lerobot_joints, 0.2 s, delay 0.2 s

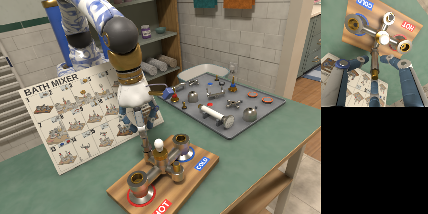R joints 12 50 14 67 -12 63 86, 646 -43 159, 1 0 -100, 10 -99 0, 31, tips 0 -24 146, 20 12 147, -21 12 147. Torso joints 595. Base. Camera 1072 -220 498, -74 43 -52, 56 82 -13
{"j1.pos": 11.6, "j2.pos": 50.5, "j3.pos": 13.6, "j4.pos": 67.2, "j5.pos": -11.7, "j6.pos": 63.3, "j7.pos": 86.4, "grip.pos": 22, "thumb_x.pos": 0.0, "thumb_y.pos": -23.8, "thumb_z.pos": 146.4, "index_x.pos": 20.3, "index_y.pos": 11.7, "index_z.pos": 146.5, "middle_x.pos": -20.6, "middle_y.pos": 11.7, "middle_z.pos": 146.6, "t1.pos": 594.8, "forward.pos": 0.0, "left.pos": 0.0, "turn_left.pos": 0.0}

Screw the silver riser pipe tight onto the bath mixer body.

{"j1.pos": 17.6, "j2.pos": 52.3, "j3.pos": 25.1, "j4.pos": 67.0, "j5.pos": -21.6, "j6.pos": 64.7, "j7.pos": 40.4, "grip.pos": 22, "thumb_x.pos": 0.0, "thumb_y.pos": -23.6, "thumb_z.pos": 145.8, "index_x.pos": 20.6, "index_y.pos": 11.9, "index_z.pos": 146.6, "middle_x.pos": -20.9, "middle_y.pos": 11.9, "middle_z.pos": 146.7, "t1.pos": 595.5, "forward.pos": 0.0, "left.pos": 0.1, "turn_left.pos": 0.0}
